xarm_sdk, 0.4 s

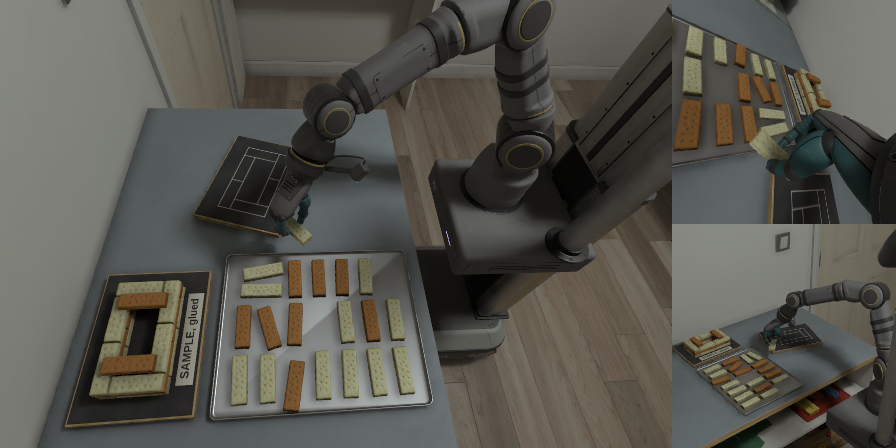R 521 163 84, -7 -6 -100, 74 66 -9, 10, tips 13 24 104, 13 56 105, 6 38 53. Base. Camera 498 519 631, -8 -55 -83, -100 6 6
arm.set_servo_cartesian([520.6, 163.4, 83.7, -174.8, -0.1, 131.7])
arm.set_gripper_position(110)
arm.move_thumb(13.0, 23.8, 104.1)
arm.move_index(12.9, 56.0, 104.7)
arm.move_middle(5.7, 37.6, 52.5)
base.move(0.0, 0.0, 0.0)

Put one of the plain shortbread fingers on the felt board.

arm.set_servo_cartesian([579.0, 100.9, 77.1, -178.5, 0.0, 152.9])
arm.set_gripper_position(0)
arm.move_thumb(13.1, 31.4, 102.3)
arm.move_index(13.9, 48.3, 102.9)
arm.move_middle(5.7, 37.6, 52.4)
base.move(-0.1, 0.0, 0.0)
